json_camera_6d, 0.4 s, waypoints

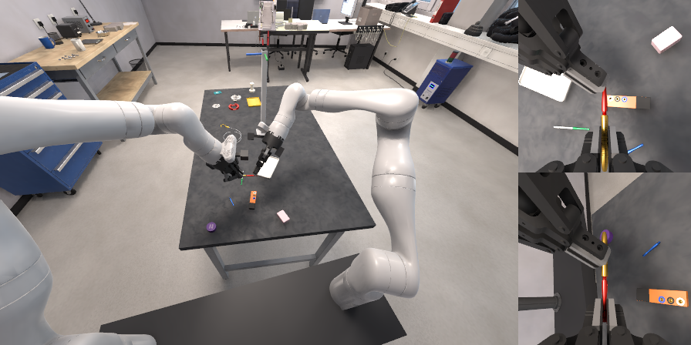R -8 -12 712, -49 87 6, 1 -7 100, 3. L -78 1 693, 42 42 81, -1 89 -45, 6. Camera 704, 0 -66 -75
{"right": {"position": [-0.008, -0.012, 0.712], "rotation": [-0.874, -0.485, -0.021, 0.013, -0.067, 0.998], "gripper": 0.003}, "left": {"position": [-0.078, 0.001, 0.693], "rotation": [0.909, -0.178, -0.376, -0.014, 0.890, -0.455], "gripper": 0.006}}

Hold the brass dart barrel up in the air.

{"right": {"position": [-0.010, -0.012, 0.714], "rotation": [-0.873, -0.488, 0.013, 0.010, 0.008, 1.000], "gripper": 0.000}, "left": {"position": [-0.079, 0.002, 0.692], "rotation": [0.909, -0.156, -0.386, -0.014, 0.915, -0.403], "gripper": 0.000}}
